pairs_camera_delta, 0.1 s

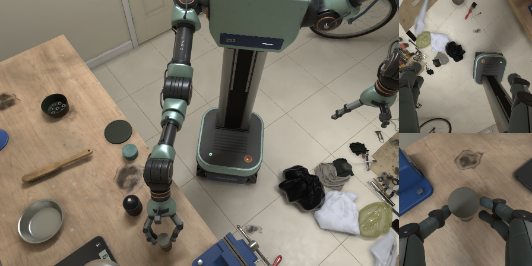R -113 331 948, 2 94 33, -100 2 -1, 41, tips 0 -29 145, 12 29 147, -12 28 146. L 508 -46 946, 0 51 86, -99 -12 7, 126, tips 0 75 145, 12 -74 147, -12 -74 147. Camera 1948, 0 -51 -86

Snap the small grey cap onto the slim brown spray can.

R: position x=+1 y=-1 z=-1 rotation rx=-0.1 ry=+0.0 rz=+0.0 grip=+15 thumb thumb_x=+0 thumb_y=-8 thumb_z=+0 index index_x=+0 index_y=+7 index_z=+0 middle middle_x=+0 middle_y=+7 middle_z=+0 | L: position x=+0 y=+0 z=+0 rotation rx=-0.1 ry=+0.0 rz=+0.0
